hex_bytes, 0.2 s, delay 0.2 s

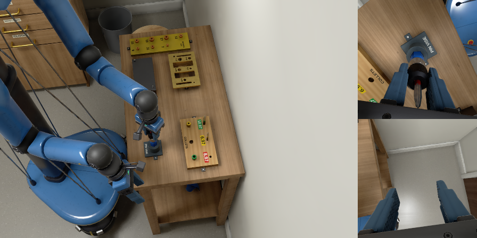R -156 1224 430, 43 88 -18, 10 -24 -96, 60. L -126 1267 670, 0 100 0, -82 0 57, 31. Base. Camera 1398, -2 87 50, 100 2 0

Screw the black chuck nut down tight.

8008008008008008005D18008008007FE7F8D94FFF800800800
